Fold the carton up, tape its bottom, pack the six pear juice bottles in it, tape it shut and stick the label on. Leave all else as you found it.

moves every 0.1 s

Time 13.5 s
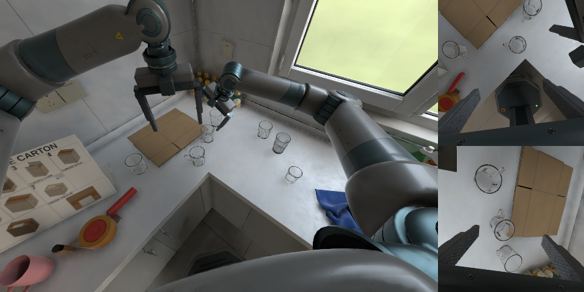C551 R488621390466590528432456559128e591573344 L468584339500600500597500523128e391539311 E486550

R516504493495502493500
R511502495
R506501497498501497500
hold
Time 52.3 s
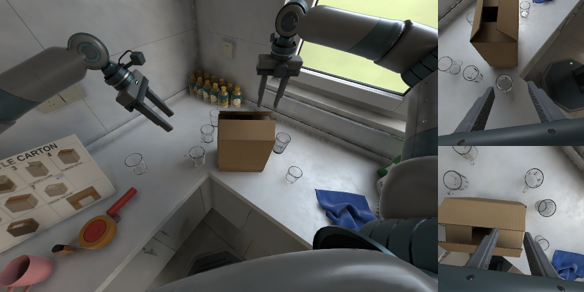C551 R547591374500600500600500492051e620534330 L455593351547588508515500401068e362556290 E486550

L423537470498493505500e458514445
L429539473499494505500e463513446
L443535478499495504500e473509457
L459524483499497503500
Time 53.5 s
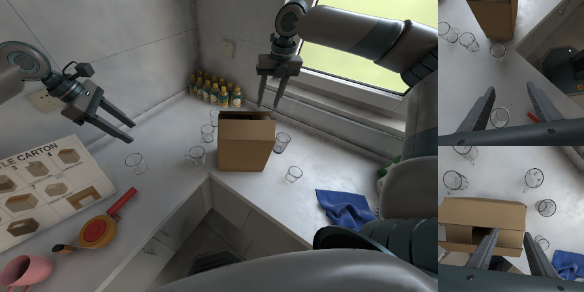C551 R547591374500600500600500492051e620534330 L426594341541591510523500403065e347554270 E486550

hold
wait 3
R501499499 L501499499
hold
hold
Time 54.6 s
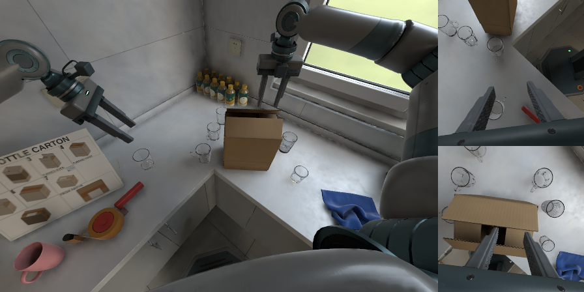C551 R547592373499600499600501492051e621533327 L426594340541591509523499403065e347554271 E486550

B461534553
B455539562
B451541566
B450541567
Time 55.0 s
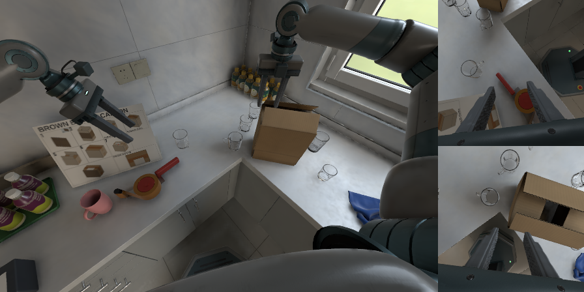C551 R548591374500600500600500492051e626534330 L427594341541591510523500403065e351554276 E486550

B453539564
B459535558
B466529548
B475522535
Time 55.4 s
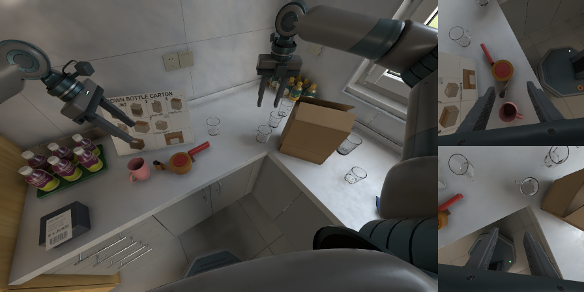C550 R548591375500600500600500492051e624534331 L427594342542590510523500403065e350554275 E486550

B486513521
hold
hold
hold
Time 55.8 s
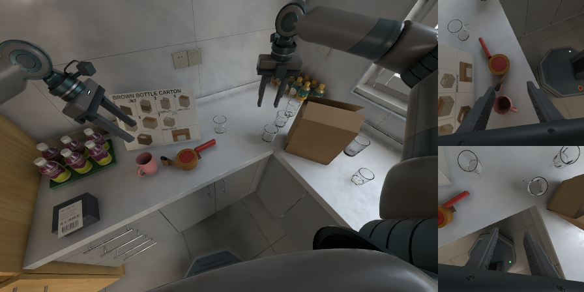C551 R548592375500600500600500492051e620534330 L427594342541591510523500403065e348554270 E486550

L500499498
R498496495
hold
hold
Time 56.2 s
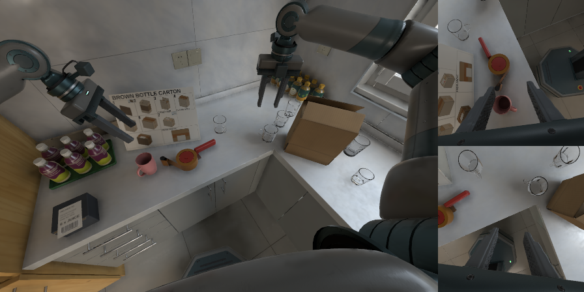C551 R548591375500600500600500492051e620534330 L427594341541591510523500403065e348554270 E486550

hold
hold
hold
hold
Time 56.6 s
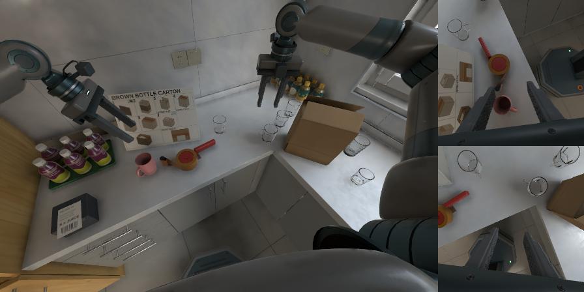C551 R548591375500600500600500492051e620534330 L427594341541591510523500403065e347554270 E486550

hold
E507499
E529496
E560491
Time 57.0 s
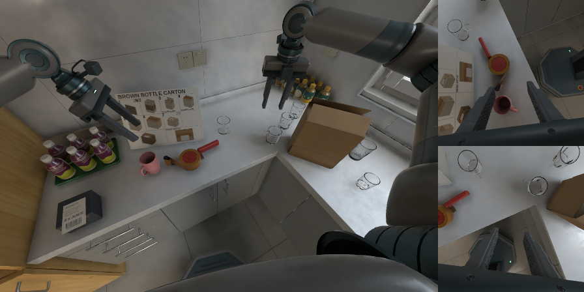C550 R556591372500600500599500486051e626534323 L433594345542591507518500402065e350554278 E489550

E586487
E592485
E575488
hold
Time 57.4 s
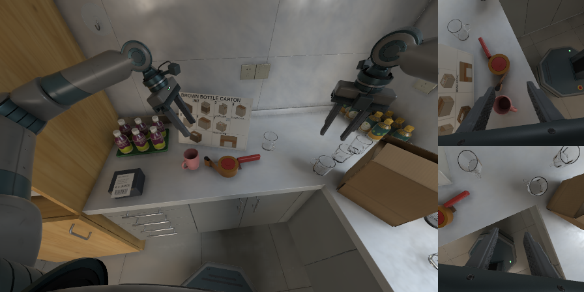C547 R602593343500600500588500453051e651535273 L478596360542591493483500401065e377556326 E509546

hold
hold
hold
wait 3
R492506503500493500500
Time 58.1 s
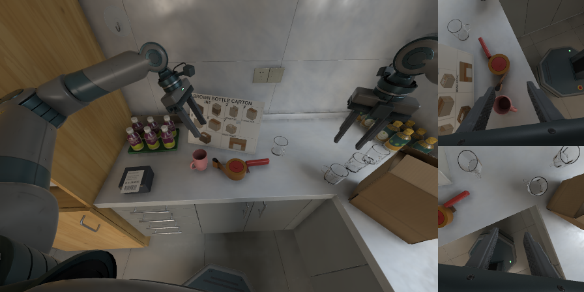C547 R607593338500600500586500449051e653535266 L484596361541591491479500402065e381556331 E512546

R483515509500483500504
R467530518500468500500
R454542526500455500500
R443551532500445500500e468522551
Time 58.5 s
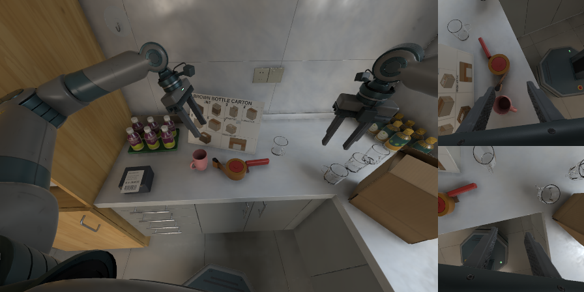C547 R600600343500600500596500474055e649539274 L484596361541591491479500402065e381556331 E512546

R438555535501440500500
R436557535501438500500
R436558535501437500504
R436558535501437500500
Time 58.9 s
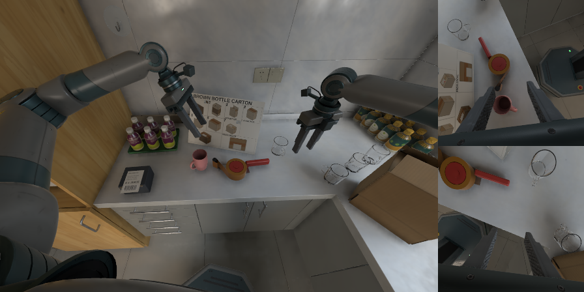C547 R581617354500600499593500537055e637547290 L484596361541591491479500402065e382556331 E512546

R436559536501436501503e445532549
R436559536501437501500
R436558536501437501504
R437557535502438501500
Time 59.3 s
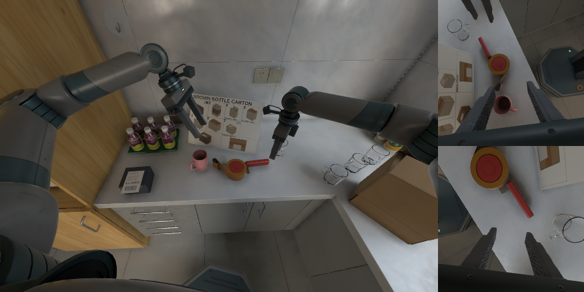C547 R562636365500600498550501587059e620557305 L484597360541591491479500402065e381556331 E512546

R441553533502441500500
R452544527502452500500
R465532520502464500500
R480518512502479500500
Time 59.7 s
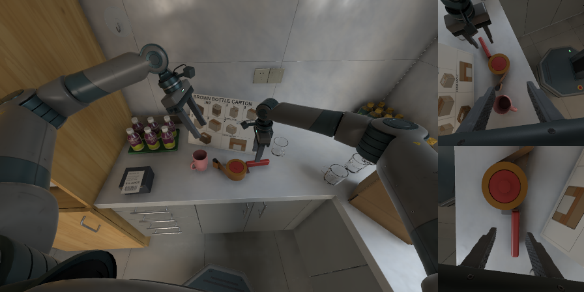C547 R546651374500600499497501600059e603567313 L484597360541591491479500402065e382556330 E512546

hold
R497502501501496501500
hold
hold
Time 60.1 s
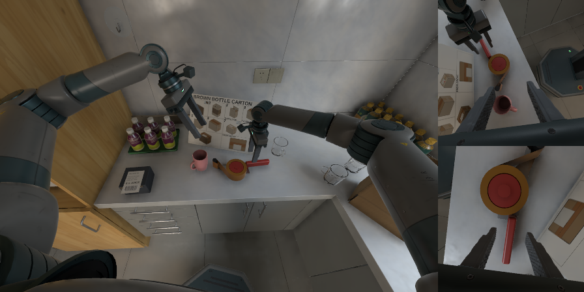C547 R543654376500600500487500599059e600568314 L484597360541591491479500402065e382556330 E512546

hold
R501506499
R501513499
R501526499e492515501
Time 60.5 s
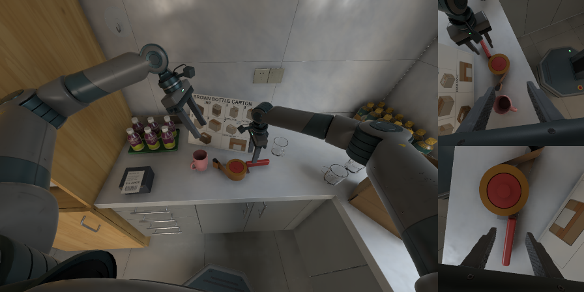C547 R543656376500600500487500599059e600569314 L484597360541591491479500402065e382556330 E512546

R501537499e490519501
R501544499
R501545499
R501538499
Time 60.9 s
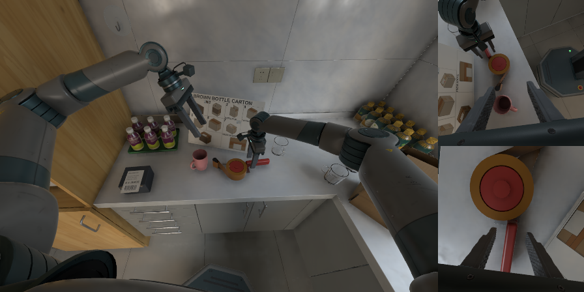C547 R543668376500600499487501599059e597575314 L484596360541591491479500402065e382556330 E512546

R502528499
R501516499
R501507499
hold
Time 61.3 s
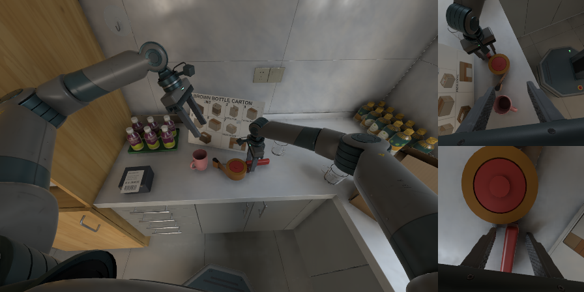C547 R543674376500600500487500599059e596579314 L484596360541591491479500402065e382556331 E512546

hold
hold
R501499499500500500460
R501499499500500500460
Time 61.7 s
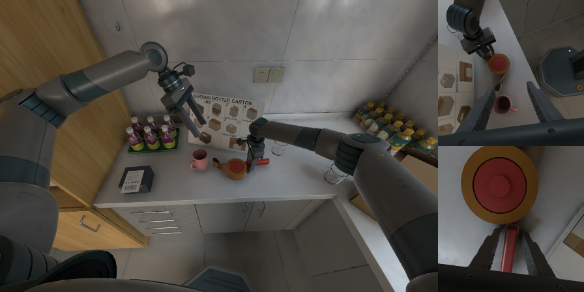C547 R544674376500600500487500599029e596579314 L484596360541591491479500402065e382556331 E512546

R501499498500500500460
R500499499501500500478
hold
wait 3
R500489499
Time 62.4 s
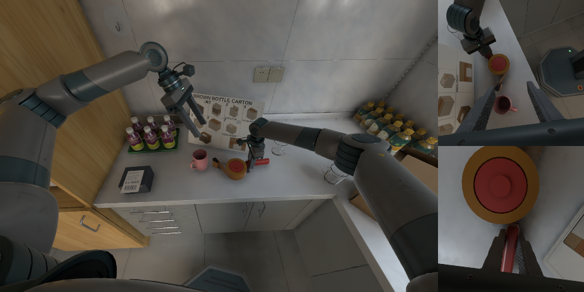C547 R543674376500600500487500599022e596579314 L484596360541591491479500402065e382556331 E512546

R500476499
R497454498500500500500
R493435496e507466505
R480425493e500460508
